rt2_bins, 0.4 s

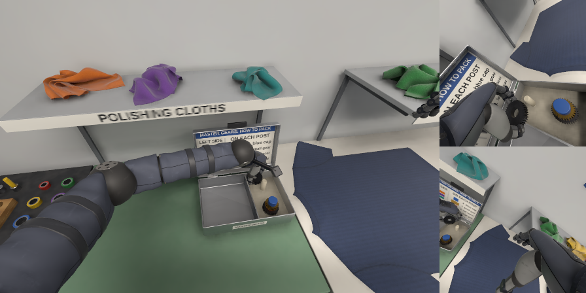R 428 -436 448, 0 0 -100, 100 0 0, 96, tips 15 -12 123, 21 106 124, 4 106 125, -13 107 122, -28 104 102. L 578 -130 118, 0 0 -100, -81 59 0, 50, tips 15 -13 124, 24 -78 125, 7 -78 125, -10 -42 56, -22 -41 51. Head 0 43. Camera 134 -1 678, 73 0 -68, 0 -100 0

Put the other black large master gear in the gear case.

0 128 128 128 128 128 128 0 128 128 128 128 128 128 128 128 128 128 128 128 128 128 128 130 121 127 128 128 128 162 128 128 128 128 128 128 128 128 128 128 128 128 128 128 128 128 128
